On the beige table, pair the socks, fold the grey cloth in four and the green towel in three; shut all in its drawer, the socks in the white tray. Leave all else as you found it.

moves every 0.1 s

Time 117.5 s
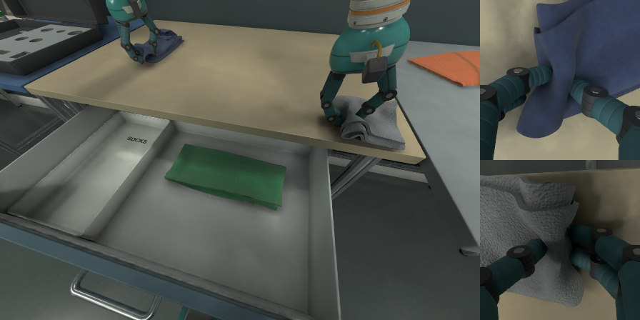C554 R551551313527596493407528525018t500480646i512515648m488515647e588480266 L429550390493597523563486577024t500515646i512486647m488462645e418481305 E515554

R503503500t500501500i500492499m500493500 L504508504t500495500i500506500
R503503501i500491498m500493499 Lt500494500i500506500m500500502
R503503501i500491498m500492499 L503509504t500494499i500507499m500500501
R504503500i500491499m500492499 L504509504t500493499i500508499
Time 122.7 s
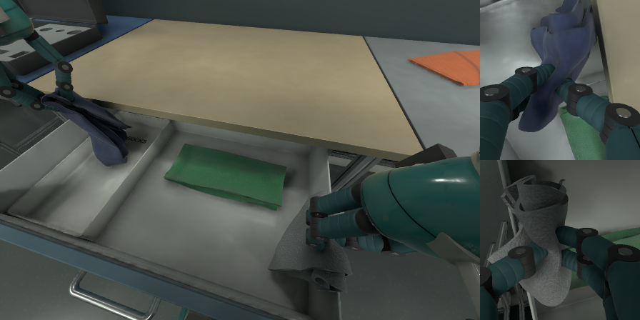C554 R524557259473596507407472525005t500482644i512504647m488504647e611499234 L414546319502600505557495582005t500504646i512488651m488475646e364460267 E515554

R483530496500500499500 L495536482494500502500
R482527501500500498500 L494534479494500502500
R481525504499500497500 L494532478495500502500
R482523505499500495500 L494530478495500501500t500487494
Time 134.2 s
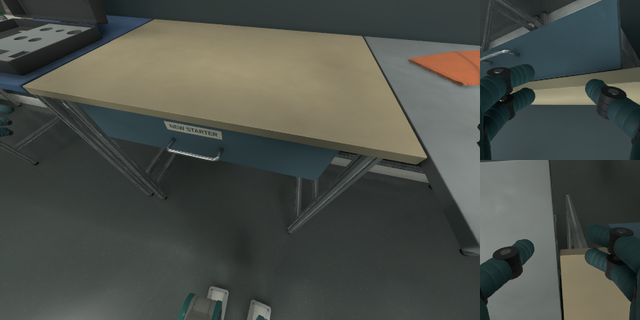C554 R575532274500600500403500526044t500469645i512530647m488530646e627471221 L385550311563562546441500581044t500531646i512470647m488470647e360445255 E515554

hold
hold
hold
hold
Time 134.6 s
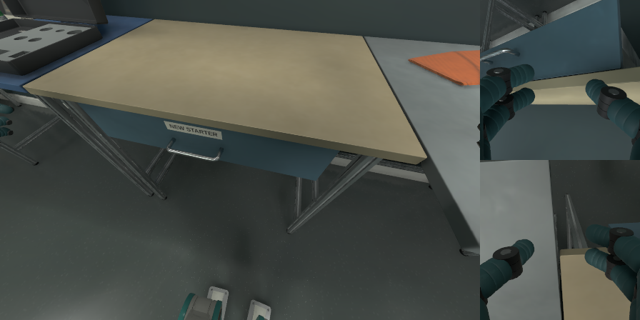C554 R575532274500600500403500526044t500469645i512530647m488530646e627471221 L385550311564562546441500581044t500531646i512470647m488470647e360445255 E515554

hold
hold
hold
hold
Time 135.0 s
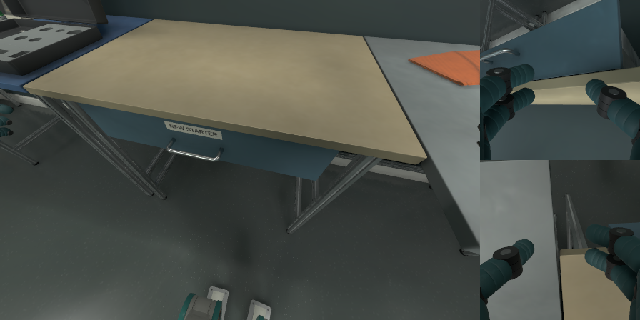C554 R575532274500600500403500526044t500469645i512530647m488530646e627471221 L385550311564562546441500581044t500531646i512470647m488470647e360445255 E515554

done
